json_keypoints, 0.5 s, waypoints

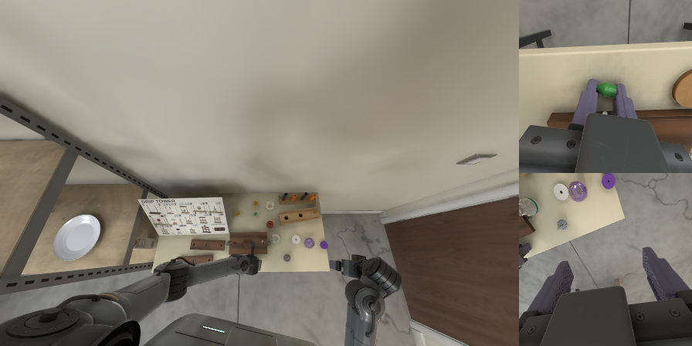R 222 -323 359, 0 0 -100, 0 -100 0, 94. L 152 37 15, 0 0 -100, 3 100 0, 24. Base. Head 11 66. Camera 218 11 1107, 40 8 -91, 19 -98 0
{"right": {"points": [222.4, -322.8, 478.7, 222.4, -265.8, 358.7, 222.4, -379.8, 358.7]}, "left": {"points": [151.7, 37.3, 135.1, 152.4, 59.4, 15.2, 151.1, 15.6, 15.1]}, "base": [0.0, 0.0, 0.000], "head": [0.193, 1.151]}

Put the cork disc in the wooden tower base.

{"right": {"points": [222.4, -322.8, 478.8, 222.4, -265.8, 358.8, 222.4, -379.8, 358.8]}, "left": {"points": [151.6, 37.7, 136.2, 152.6, 66.3, 16.2, 150.9, 9.6, 16.1]}, "base": [0.0, -0.2, 0.000], "head": [0.191, 1.150]}
